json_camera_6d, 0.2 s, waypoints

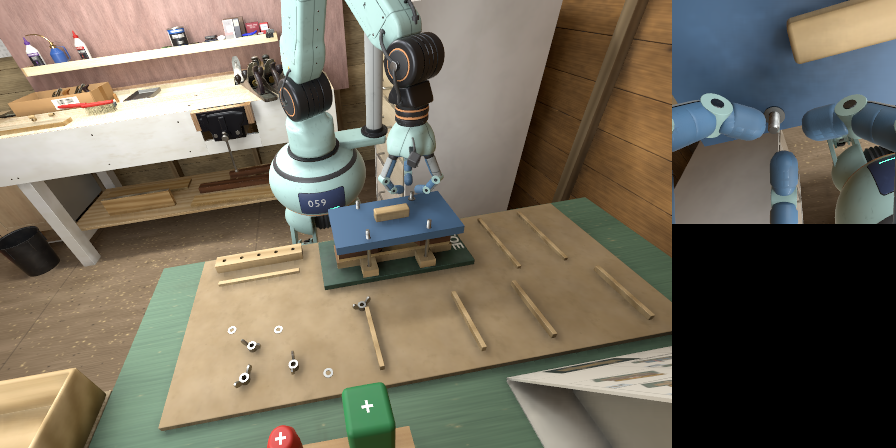R 155 -73 680, 11 79 61, -79 -30 53, 26, tips 0 -21 132, 18 10 132, -18 10 132. Base. Camera 522, -11 -79 -61
{"arm": {"position": [0.155, -0.073, 0.680], "rotation": [-0.600, 0.538, -0.592, -0.793, -0.301, 0.530], "gripper": 0.026, "thumb": [0.000, -0.021, 0.132], "index": [0.018, 0.010, 0.132], "middle": [-0.018, 0.010, 0.132]}, "base": [0.000, 0.000, 0.000]}

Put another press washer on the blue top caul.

{"arm": {"position": [0.053, -0.018, 0.617], "rotation": [-0.244, 0.612, -0.752, -0.964, -0.066, 0.259], "gripper": 0.025, "thumb": [0.000, -0.021, 0.132], "index": [0.018, 0.010, 0.132], "middle": [-0.018, 0.010, 0.132]}, "base": [0.000, 0.000, 0.000]}
